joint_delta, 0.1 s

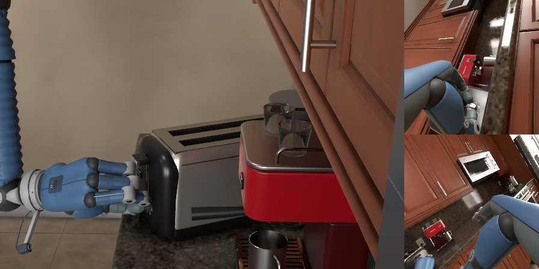R joints 133 52 -1 135 -61 63 37, 582 -238 203, 42 85 -32, 90 -33 30, 154, tips 26 -17 196, 37 167 199, 7 168 200, -22 168 194. L joints 97 -11 6 83 39 95 -61, 853 310 53, 54 82 -21, -70 30 -64, 9, tips 30 -48 176, 32 -96 179, 11 -70 119, -19 -64 107. Torso joints 337. Camera 1788 -504 702, -64 67 -37, 72 70 2

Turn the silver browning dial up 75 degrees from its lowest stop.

L500500500500500500500497t500496498i500502498m500500498r500500498
